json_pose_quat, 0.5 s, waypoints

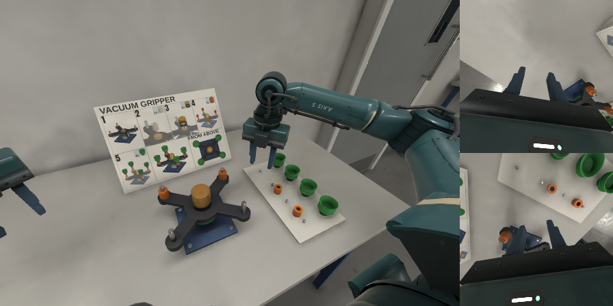R 435 -287 160, -1 0 -100, -78 -63 0, 42. L 440 233 203, 0 0 -100, 50 -87 0, 44. Base. Camera 108 -36 494, 73 -33 -60, -42 -91 0
{"right": {"position": [0.435, -0.287, 0.160], "rotation": [0.001, -0.903, 0.429, 0.003], "gripper": 0.042}, "left": {"position": [0.440, 0.233, 0.203], "rotation": [0.000, -0.966, -0.258, 0.000], "gripper": 0.044}, "base": [0.000, 0.000, 0.000]}

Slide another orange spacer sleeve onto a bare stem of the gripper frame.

{"right": {"position": [0.420, -0.361, 0.099], "rotation": [-0.002, -0.903, 0.430, 0.003]}, "left": {"rotation": [0.001, -0.966, -0.258, 0.000]}}
